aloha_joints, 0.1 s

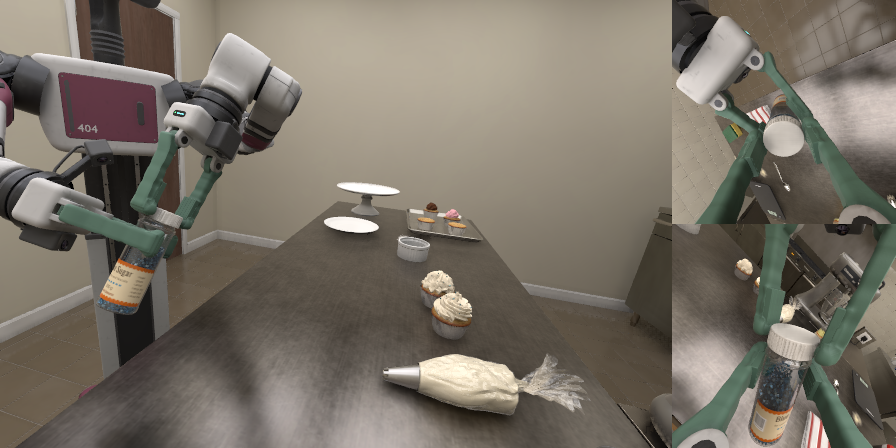R joints 51 3 46 -109 53 -95, 639 54 177, 47 83 -31, 85 -33 40, 36. L joints 70 18 43 -135 94 -133, 627 69 215, 23 -46 -86, -51 69 -51, 41. Torso joints 827. Camera 1045 44 318, -81 53 -27, 52 85 10
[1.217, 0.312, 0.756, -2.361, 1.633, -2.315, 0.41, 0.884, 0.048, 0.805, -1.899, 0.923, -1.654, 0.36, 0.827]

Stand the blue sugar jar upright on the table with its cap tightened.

[1.209, 0.311, 0.775, -2.366, 1.631, -2.145, 0.35, 0.886, 0.050, 0.802, -1.896, 0.928, -1.655, 0.30, 0.827]
